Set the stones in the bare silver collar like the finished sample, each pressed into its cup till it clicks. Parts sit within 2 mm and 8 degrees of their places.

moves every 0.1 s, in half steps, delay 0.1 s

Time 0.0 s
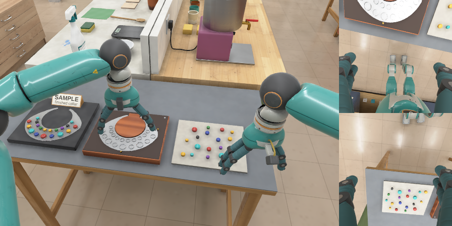C543 R554634346500600500400500498126t500425646i512574647m488574647e608582295 L470633379500600500600500503126t500575645i512426647m488426647e409589340

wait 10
B501501499
B505505498
B511511495
B517516493
B522521491
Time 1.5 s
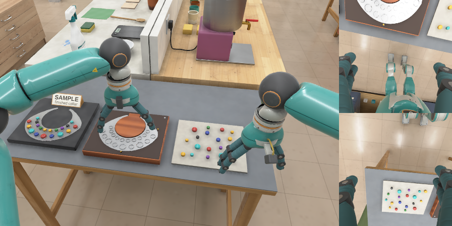C543 R553634348500600500400500499126t500425646i512574647m488574647e605582297 L469633382500600500600500502126t500575645i512426647m488426647e406589345

B526525489
B529528486
B532531485
B535534485
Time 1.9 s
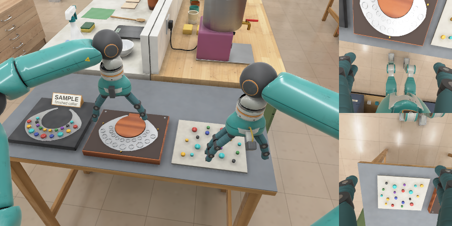C543 R544634358500600500400500503126t500425646i512574647m488574647e594582305 L462633395500600500600500498126t500575645i512426647m488426647e397589361

B536535484
B536535484
B537535483
B536534484
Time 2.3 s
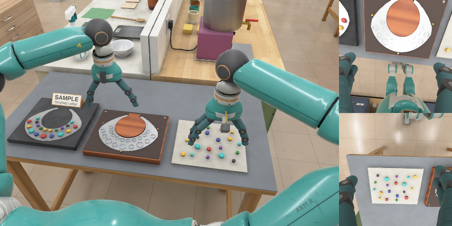C543 R533634371500600500400500508126t500425646i512574647m488574647e581582316 L453633412500600500600500493126t500575645i512426647m488426647e387589382

B533532485
B530530486
B528527487
B524523490
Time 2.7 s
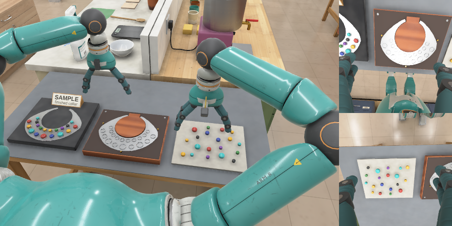C543 R525634384500600500401500513126t500425646i512574647m488574647e570582326 L446633428500600500599500488126t500575645i512426647m488426647e379589400

B519518492
B514513494
B508508496
hold
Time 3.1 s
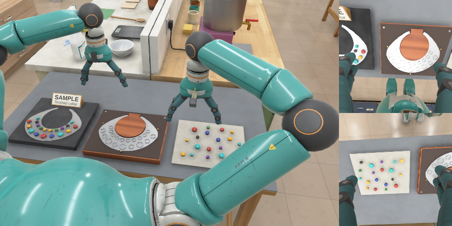C543 R520634391500600500401500515126t500425646i512574647m488574647e565582331 L443634437500600500599500486126t500575645i512426647m488426647e376589408

hold
hold
hold
hold
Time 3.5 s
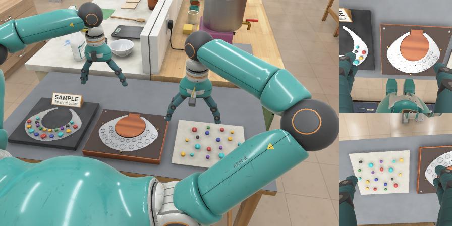C543 R520634390500600500401500515126t500425646i512574647m488574647e565582331 L443633437500600500599500486126t500575645i512426647m488426647e376589408

hold
R502500499
R506498498500502500500
R510496499502504499500
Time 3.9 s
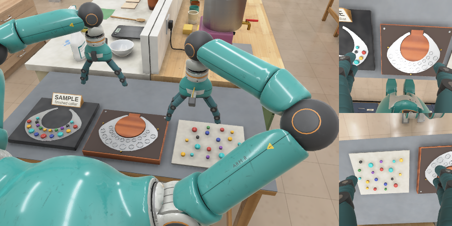C543 R520634390500600500401500515126t500425646i512574647m488574647e565582331 L443633437500600500599500486126t500575645i512426647m488426647e376589408

R515494500502504501500e507504488
R520494498502504501500e508504483
R524492497504506501500e509506481
R528492496504508501500e513510480
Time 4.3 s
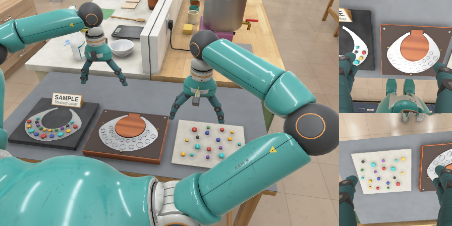C543 R524632390500600502402499519126t500425646i512574647m488574647e567584327 L443633437500600500599500486126t500575645i512426647m488426647e376589408

R532490495504508501500e515514481
R536492494504508501500e517518478
R538494493503510503500e518520478
R536494494503510503500e519522480
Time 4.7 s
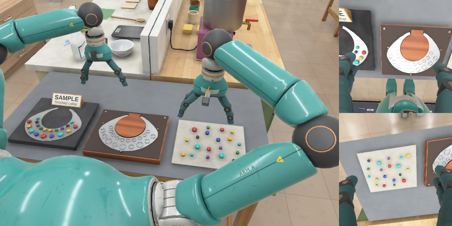C543 R531631389498600506403497525126t500425646i512574647m488574647e571588323 L443634437500600500599500486126t500575645i512426647m488426647e376589408

R536496494503508503500e520526482
R534500494503508503500e521530486
R532502495502506506500e522532489
R530504495502504506500e521532492
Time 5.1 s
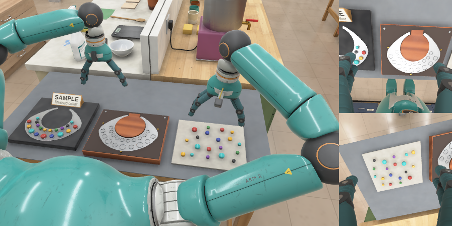C543 R539630388495600508405493531126t500425646i512574647m488574647e576595319 L443633437500600500599500486126t500575645i512426647m488426647e376589408

R527508498501504504500e520532496
R521510500499502504500e518532505
R515510502497500505500e517532509
R512512505499498504500e515532514
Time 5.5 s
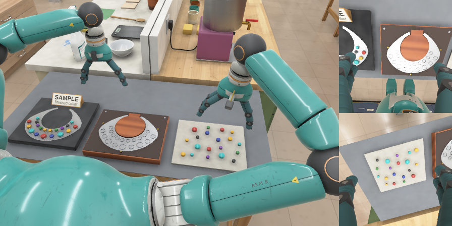C543 R544632388491599508406489533126t500425646i512574647m488574647e580602320 L443633437500600500599500486126t500575645i512426647m488426647e376589408

R509512508499496502500e514530519
R503510510497496503500e512528526
R499510511496494501500e509526529
R495510512498492499500e507522531
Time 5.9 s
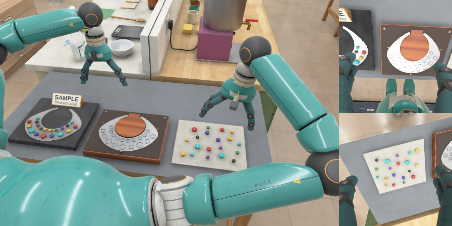C543 R545634389488599507406487531126t500425646i512574647m488574647e582608325 L443633437500600500599500486126t500575645i512426647m488426647e376589408

R491506513497492497500e503512532
R491504513497492497500e499506534
R489500514496492495500e499506534
R489500514496492495500e498504534
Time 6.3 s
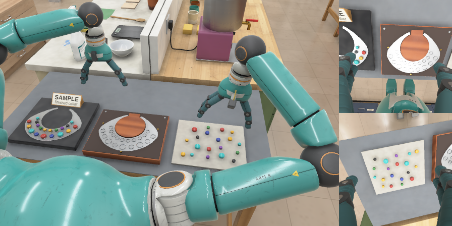C543 R544635392490599503404489525126t500425646i512574647m488574647e583610333 L443633437500600500599500486126t500575645i512426647m488426647e376589408

R489498512498492494500e496498528
R488498510498492494500e495496525
R488496510498494492500e495494525
R492496509498496492500e494494523
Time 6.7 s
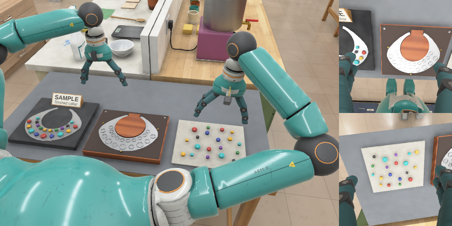C543 R541635395494600501402494519126t500425646i512574647m488574647e582609339 L443633437500600500599500486126t500575645i512426647m488426647e376589408

R492496507498496494500e494492516
R493496506501496496500
R495496504501496496500
R497498503
